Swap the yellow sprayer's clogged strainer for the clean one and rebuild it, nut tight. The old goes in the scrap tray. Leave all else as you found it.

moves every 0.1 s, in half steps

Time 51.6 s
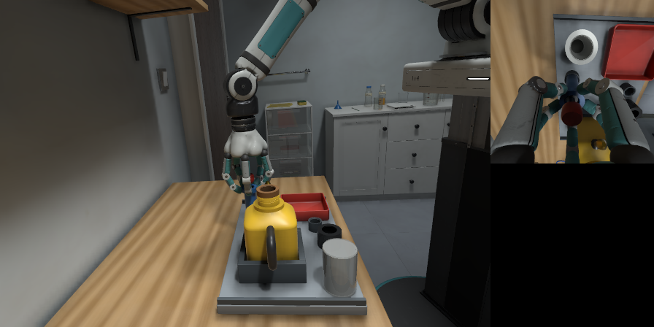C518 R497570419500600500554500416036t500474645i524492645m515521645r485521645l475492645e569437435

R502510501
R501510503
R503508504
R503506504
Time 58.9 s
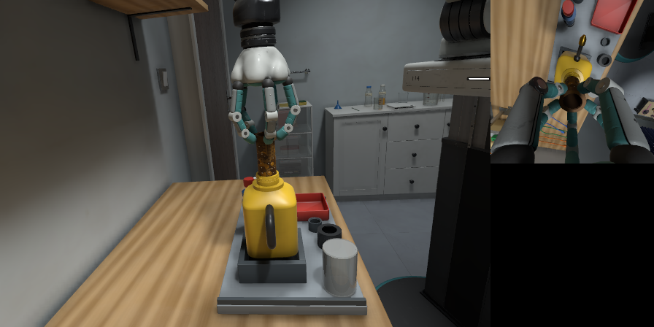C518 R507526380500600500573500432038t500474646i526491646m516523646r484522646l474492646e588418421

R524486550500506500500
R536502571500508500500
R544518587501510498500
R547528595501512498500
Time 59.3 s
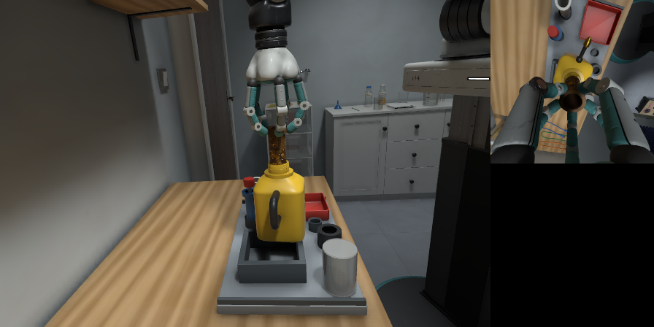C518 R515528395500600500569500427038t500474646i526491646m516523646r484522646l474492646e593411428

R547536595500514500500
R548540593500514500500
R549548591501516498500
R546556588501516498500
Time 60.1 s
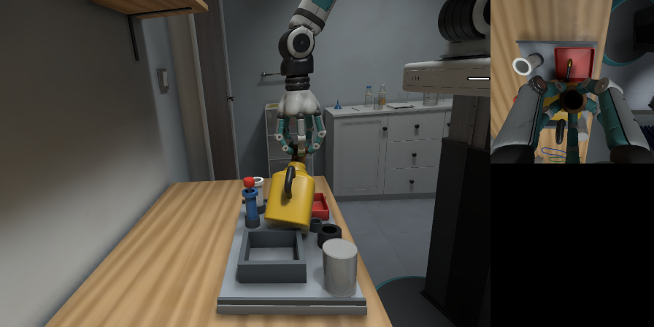C518 R531550428500600499553499415038t500471647i524491645m517520646r486521645l477493645e593407442

R519570534503508499500i486506493m488487492r508487493l514504493
R510558516
R504538504
R500518500r506490496l508506496
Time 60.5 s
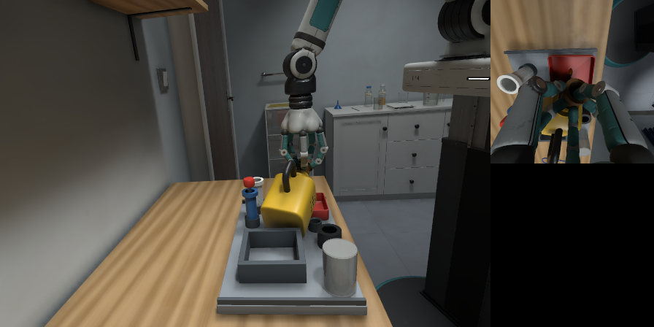C518 R533562433500600499550499413030t500472647i516495641m513519645r492515641l487494640e587412443

Ri497501498m488486491r501494499l503503499
Rt500513494i494502497m494490494r502493498l503502499
hold
R500500500
hold
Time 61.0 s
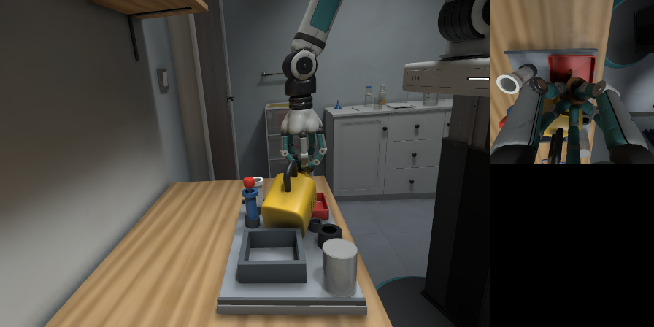C518 R533562433500600500550499413026t500473646i517494643m511518644r493514641l490496639e587413442

Rt500509497i498501499m498494498r498498501l496499503
R502504501t500505498i502499501m501498499r495502502l492498504
R502518501
R500532500m500498499
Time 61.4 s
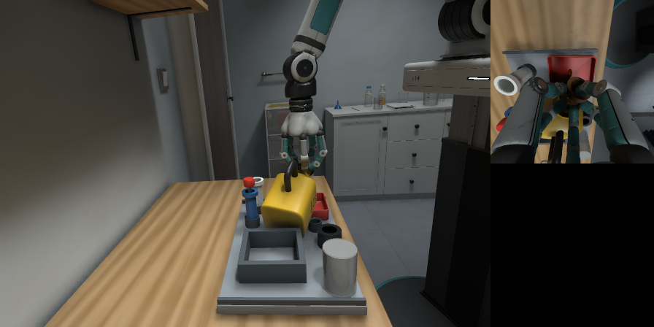C518 R533564433500600500550500413027t500474646i520493644m512518644r493515640l483495643e586414442

R500538500t500507498i496502498m498497499r498499502l501500500
R503544504t500508497m497495498r497499504l503501499
R506548505t500505498i497502499m498496499r493501507l499501502
R509550509i498501499m498497499r491503509l496502504
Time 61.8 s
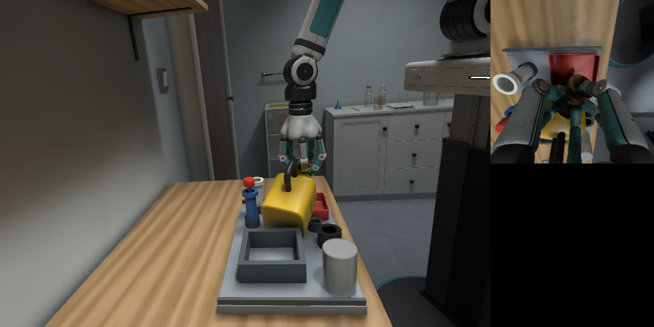C518 R532565432498600499550500413021t500479644i520492644m514518644r499512634l487491640e584415441

R509550509t500501500l496503504
Ri498502499
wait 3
R510538507
R508526506
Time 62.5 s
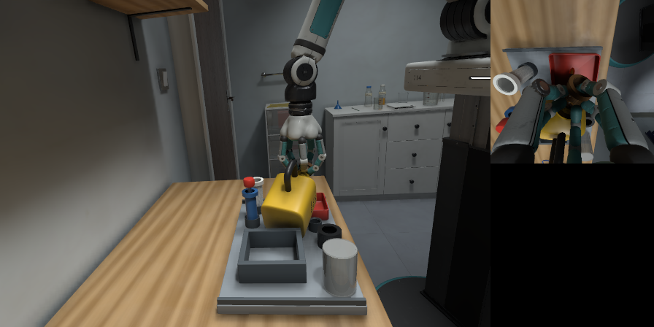C518 R532565432498600499550500413021t500479645i521492645m514518644r499512633l487490640e584416442

R506516505
R504510504
R504510504l497504502
Rt500502499i496503498m497496498r492502508l499505501
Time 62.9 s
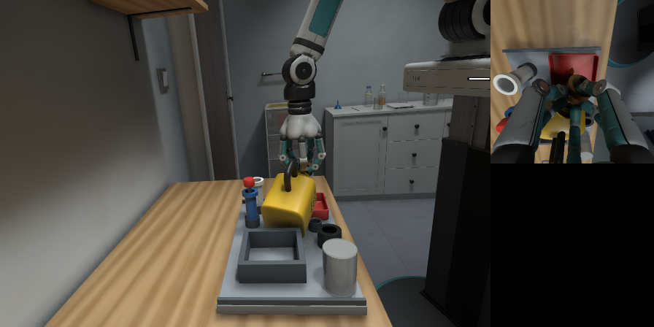C518 R532565432500600499550500413021t500478645i521492645m512518644r498512636l486491642e585415442

R503512504
Rt500501499i498502498m499498499r491504508l496504501
Rt500496499i503499500m502503500r500499500l499500500
hold
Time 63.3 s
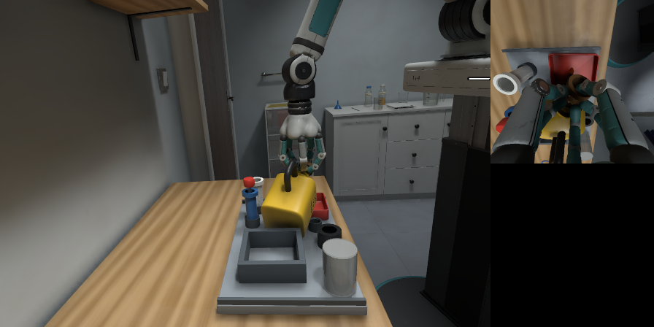C518 R532565432500600499550499413022t500478644i521491645m513518644r498512636l486491642e584415441

Rt500495499i503499500r500500501
Rt500495499i504500499m502503499r498501502
Rt500493501
Rt500491501i504501499m502503499r497501503
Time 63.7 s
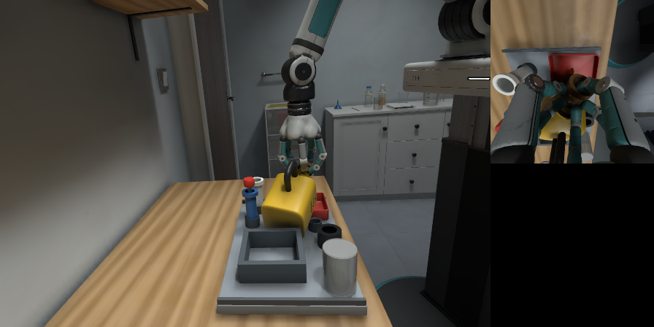C518 R532565432500600500550500413029t500471644i526490644m515521643r499512634l487490641e584415441

R504508504t500490501i504500499m502503499r498501502l499500501
hold
hold
hold
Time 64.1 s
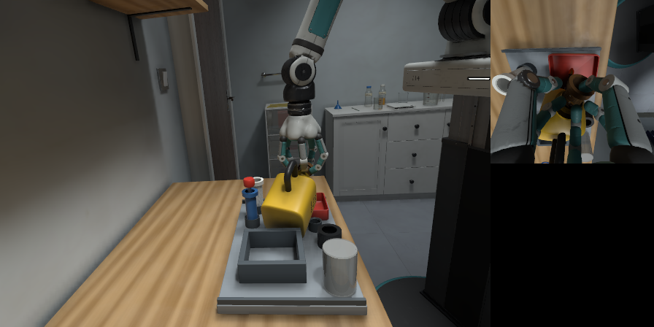C518 R532565432500600500550500413038t500461645i529490643m517524642r500512633l486489642e584415441

hold
R504500504
R504494506
R504492509t500499501i505497501m503504501
R506492510
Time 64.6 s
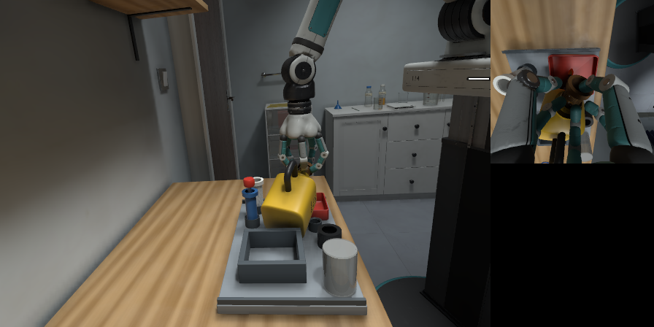C518 R532564433501600500550500413039t500460645i530490644m517525643r498513636l486490642e585415442

R508494511i505497501m503504501
R506496510i505498501m503504501
R504496506i505498500m503504500
Ri505498500m503504500
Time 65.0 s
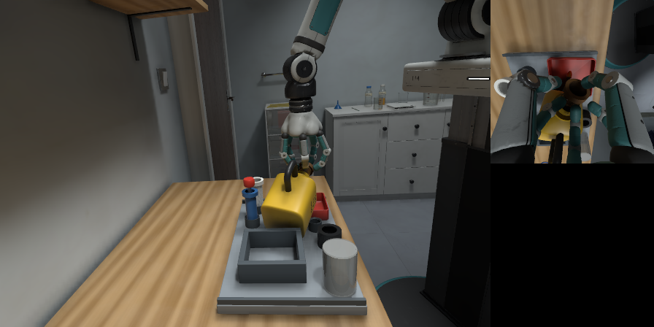C518 R534563434501600500550500413044t500460646i537487645m521530644r498513636l486490642e586414443

Ri505498500m503504500
R502498501t500501501i501501502m502501503r493506505l492499502
R504486506497504501500i499502502m501500503r479520511l476498505
R507470513496510500500t500500501
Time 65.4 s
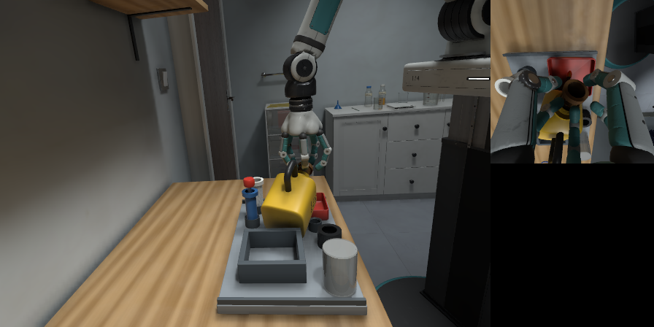C518 R534563434501600500549500413049t500460646i540486646m524533645r494516639l482490643e587413443

R509466518493520496500
R511474519490528493500i499501500l494499500
R509484518487530491500
R509490518485532490500
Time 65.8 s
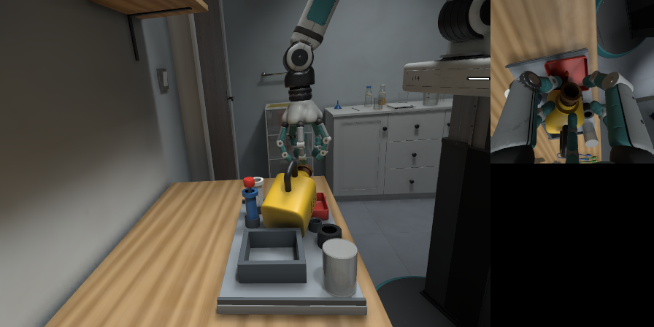C518 R536557438504600492532491406064t500460647i539488647m524532647r477532647l463488647e590410447

R509492518484532488500
R510494516484532488500
R508496515483530489500
R508496515481530488500
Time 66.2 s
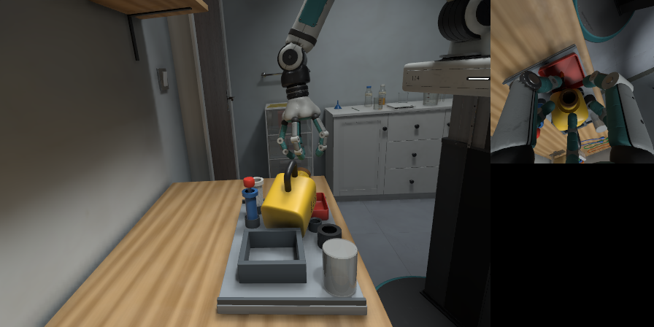C518 R537556440509597479508478403064t500460647i538488647m524532647r477532647l462488646e589410453

R510496516481530488500
R510496516480530490500
R509498513480530490500
R508500511480530490500
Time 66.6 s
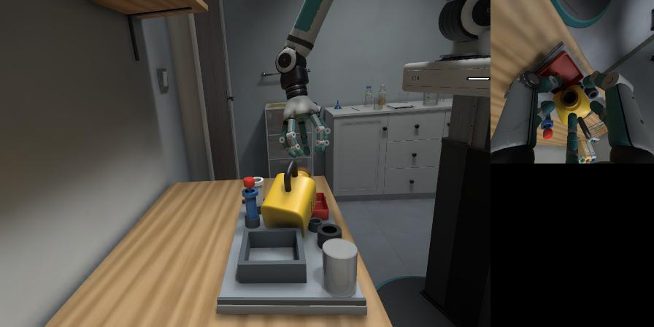C518 R539555443510592463484465408064t500460647i538488647m524532647r477532647l462488646e588412459

R506502510480530490500
R504502509480530490500
R504504506479530489500
R504506504478528491500
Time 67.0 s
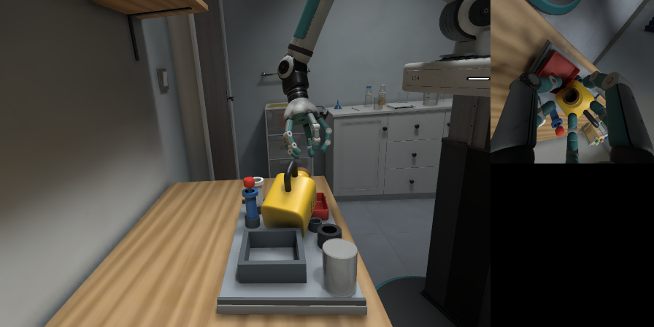C518 R539556444507585448462454420064t500460647i538488647m524532647r477532647l462488646e586414466

R504508504478528491500
R504508504478528491500
R503508504478528491500
R504508502477528493500
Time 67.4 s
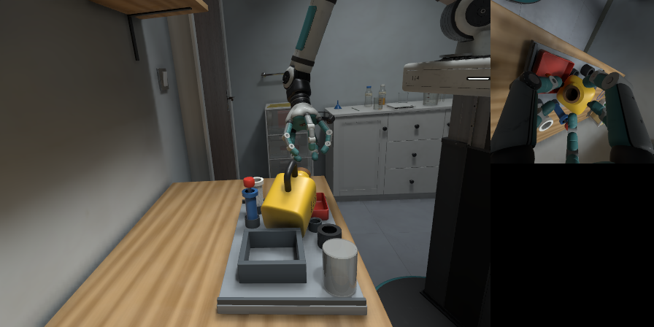C518 R540557444500575434443446438064t500460647i538488647m524532647r477532647l462488646e583419472

R504508502477530493500
R505506503477530493500
R505506503479528492500
R505508503479528492500
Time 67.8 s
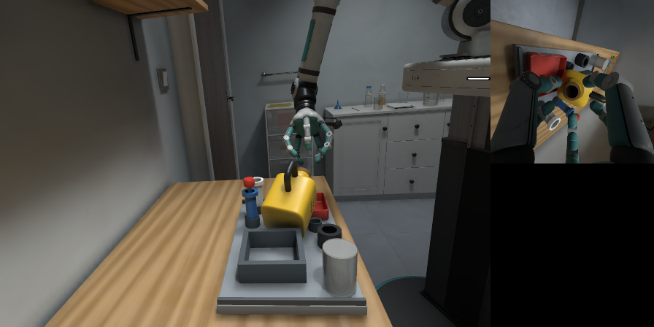C518 R540559445489564424429441461064t500460647i538488647m524532647r477532647l462488646e581424479

R504508502477530493500
R504508502477530493500
R504510500479530494500
R505510498479530494500
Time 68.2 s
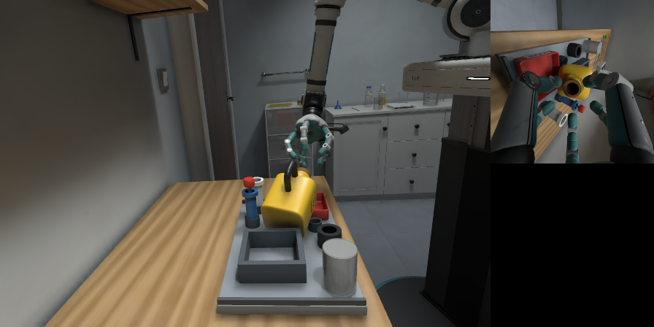C518 R540560445475552418420441488064t500460647i538488647m524532647r477532647l462488646e579430485

R502510496479528494500
R500512496480528495500
R501512494484524496500
R503508495487518498500
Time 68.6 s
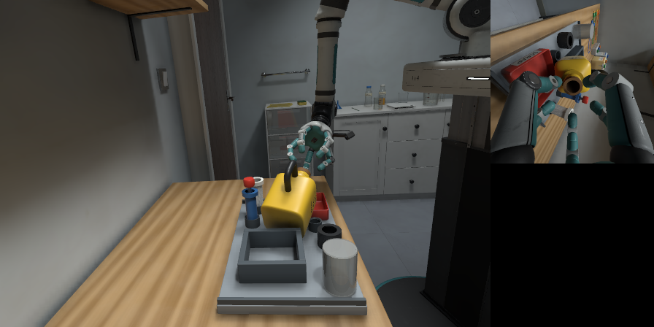C518 R539563444460541418418445512064t500460647i538488647m524532647r477532647l462488646e577436488

R502504496492512498500
hold
hold
hold
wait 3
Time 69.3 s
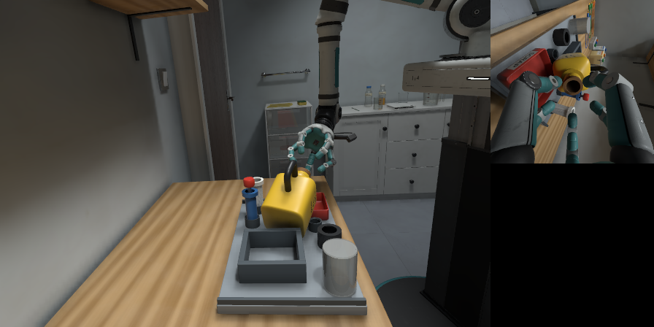C518 R539563443456539419418446519064t500460647i538488647m524532647r477532647l462488646e576438489

hold
hold
R502500496
hold
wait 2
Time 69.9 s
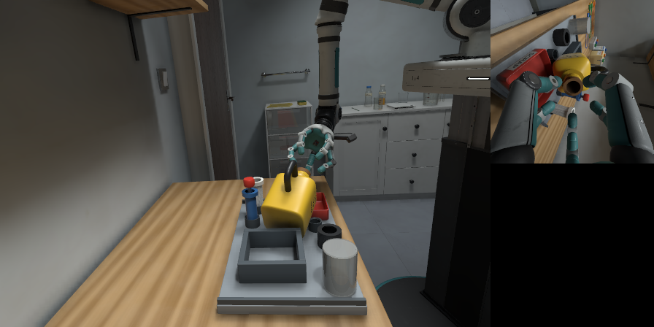C518 R539564443456539419418446519064t500460647i538488647m524532647r477532647l462488646e576438489

R495504484
R487512469
R480518459
R478518458
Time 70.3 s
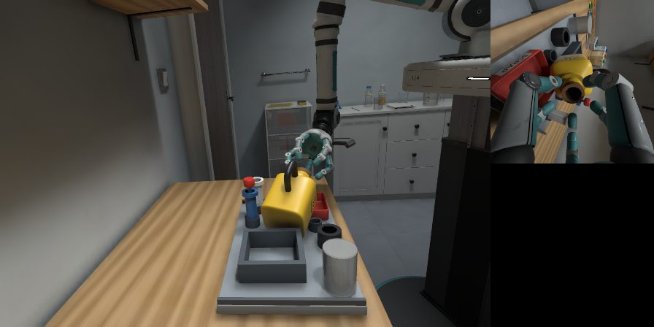C518 R535567436456539419418446518064t500460647i538488647m524532647r477532647l462488646e573440484

R482516464
R487512471
R490508479
R493506483
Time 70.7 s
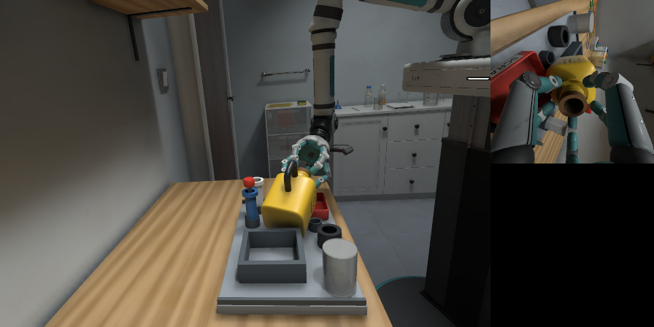C518 R533569431456539419418446518064t500460647i538488647m524532647r477532647l462488646e569444479

R496504489
hold
R501498498
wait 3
Rt500504500i497501500m498497500r502497500l503501500
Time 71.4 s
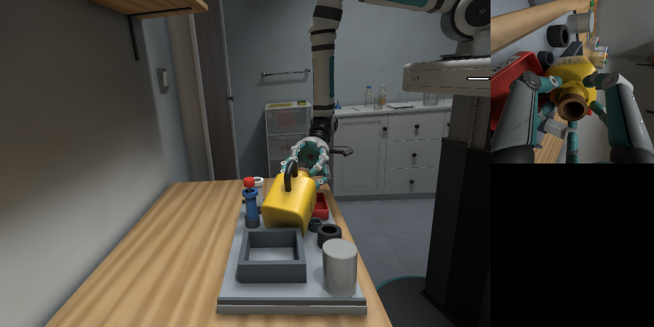C518 R532570429456539419418446519064t500460647i538488647m524532647r477532647l462488646e568444477

Rt500507500i493502500m496495500r504494500l506502500
Rt500510500i491503500m494492500r506491500l509503500
Rt500511500i489503500m493491500r507490500l510503500
Rt500506500i495501500m497496500r503495500l504501500
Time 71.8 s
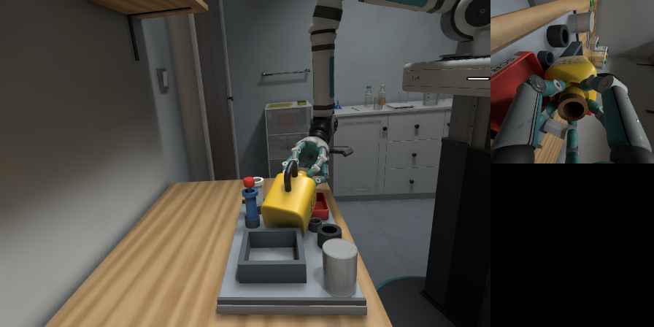C518 R532570429456539419418446519045t500470647i530490647m518525647r482525647l470490647e568444477

Rt500504500i495502500m497496500r503496500l505502500
Rt500506497i493502497m495494497r505492496l507502497
Rt500516492i480507490m487483489r514481488l520507490
Rt500523487i472509482m481475481r520473480l529509482
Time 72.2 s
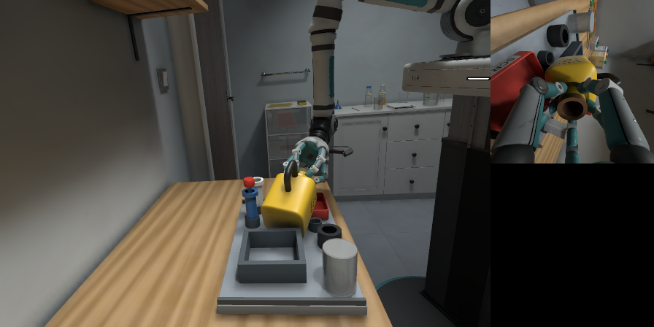C518 R532570429456539419418446519039t500473647i525492646m516522647r483523647l474491646e568444477

R502498501t500519490i478507487m485480486r516478485l523508487
Rt500514493i484505491m488485491r513482489l518505491
Ri483505491m488484490
Rt500515493i483506491m487484490r514481488l519505490
Rt500516492i481507490m486482489r515480487l521506489
Rt500519490i478508487m484480486r517477484l524507486
R502492501t500521489i475508485m482478484r519475482l527508484
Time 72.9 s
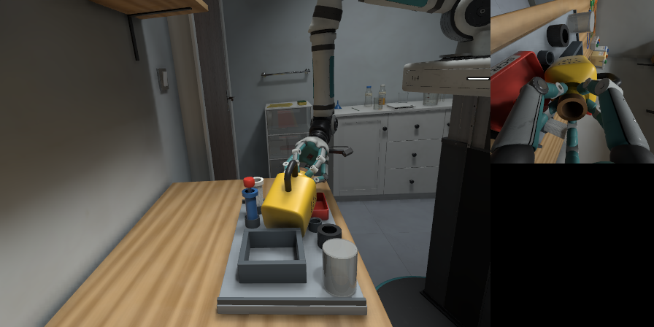C518 R532570429456539419418446519038t500474646i524492645m516521646r484522646l474492646e568444477

R502478501t500519490i477507487m484480486r517477484l524507486
R502466501
R504462502
R504464502t500522488i474509484m481477482r519474480l528508483
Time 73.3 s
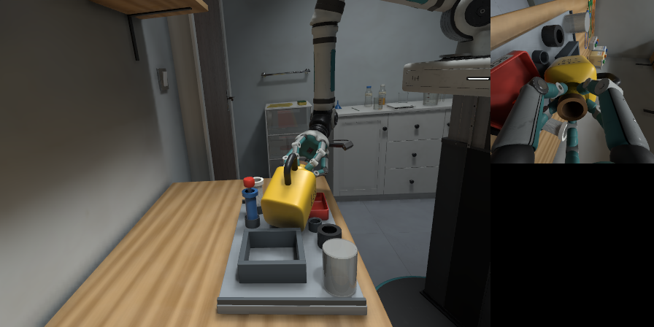C518 R532564429456539419418446518037t500474646i524492645m516521646r484522646l475492645e571439477

R504468502t500524486i471510481m479474479r521471477l531509480
R502474501t500527484i468511478m478472476r523469474l534510477
R502484501
R502494501497500501500
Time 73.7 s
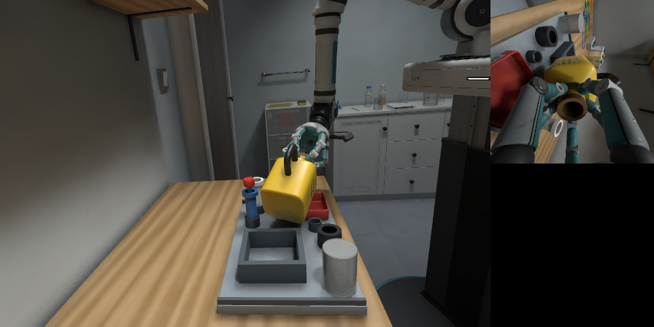C518 R532560430456539419418446518037t500474646i524492645m516521646r484522646l475492645e573434476

Rt500526484
hold
hold
R503496499
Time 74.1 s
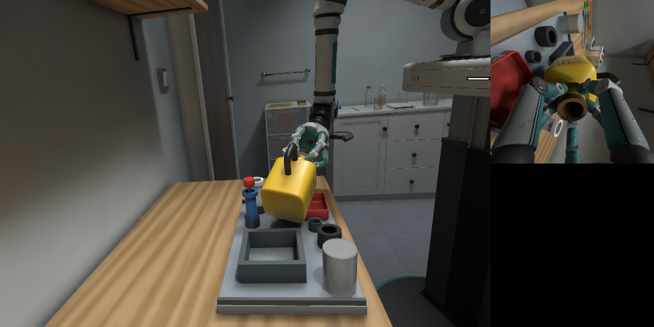C518 R532560430456539419418446519037t500474645i524492645m516521646r484522646l475492645e573434476

hold
hold
hold
R496492494497494496500
R493482487497486492500m477473476l534509477
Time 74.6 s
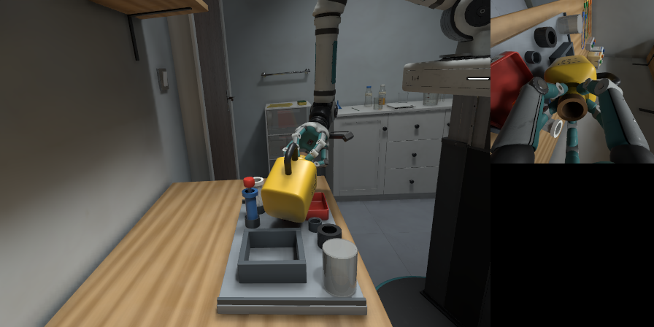C518 R532559429458539418417447518037t500474645i524492645m516521646r484522646l475492645e573434476

R488472479500478487500
R487466473502474483500
R484466470505474480500
R483464471509474482500
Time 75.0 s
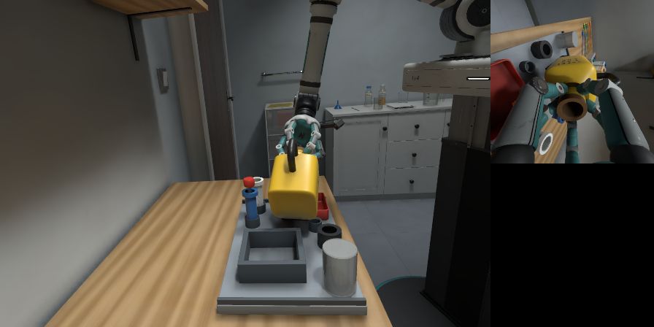C518 R529553423478545413409458502037t500474645i524492645m516521646r484522646l475492645e575429470

R484464470513474482500
R486464471517476484500
R485466468521478486500
R483470467524480487500
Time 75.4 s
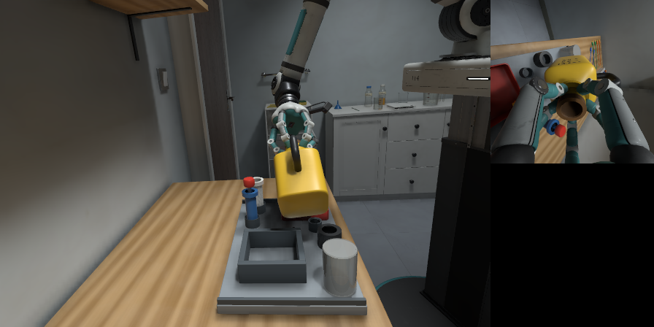C518 R526547418497555417406469483037t500474645i524492645m516521646r484522646l475492645e577423462

R482474464526482488500
R482476464528482489500
R481482462529484490500
R480484459530488493500
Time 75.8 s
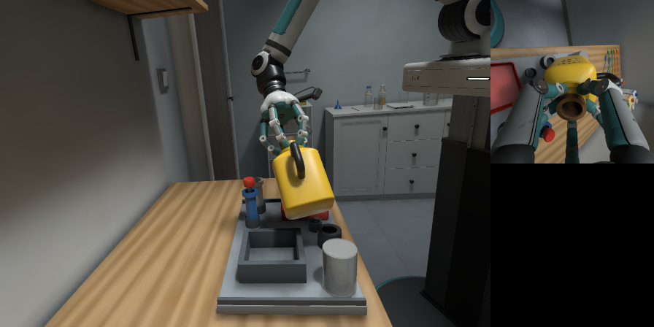C518 R522543409515573433408484463037t500474645i524492645m516521646r484522646l475492645e579419452

R481486457531490495500
R481488457532492498500
R480490454533494501500
R480490454534496503500
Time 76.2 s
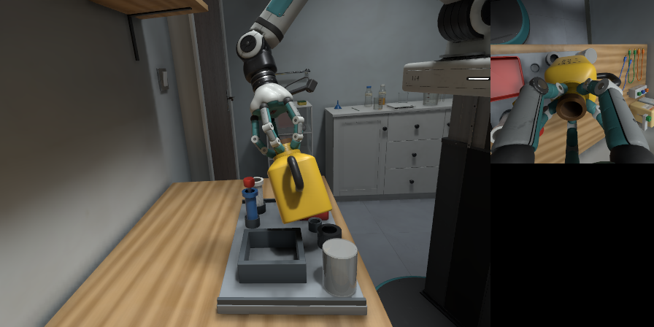C518 R518541400520586454411496455037t500474645i524492645m516521646r484522646l475492645e581419442

R480490454534498508500
R481490453533500510500
R480494450532502512500i469510479m476473476r524470474
R480500450531504513500
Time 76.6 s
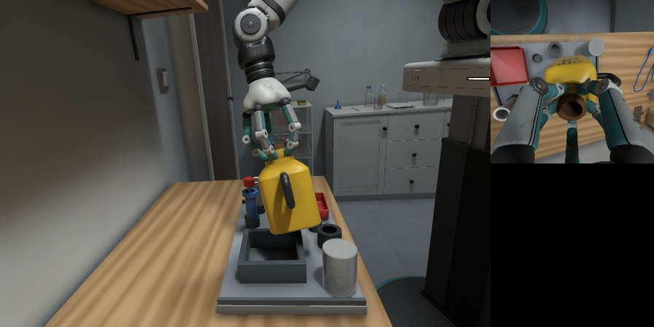C518 R513540390514596477411502454037t500474645i524492645m515521646r484522646l475492645e583419431

R478506449528506516500
R478508449525506517500
R483514458520504514500
R487516469514504512500
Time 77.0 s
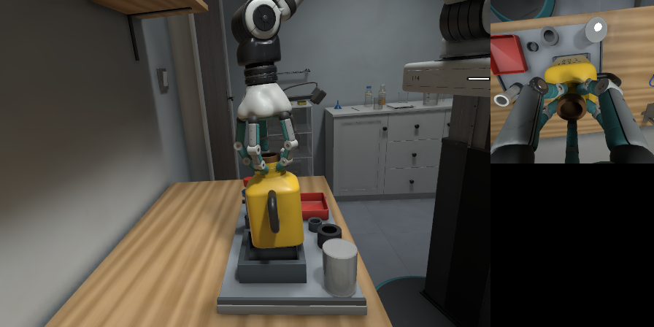C518 R508543380502600496409500458037t500474645i524492645m515521646r484522646l475492645e583424421

R494512486507502508500
R498502495
hold
Rr524469473l535508477
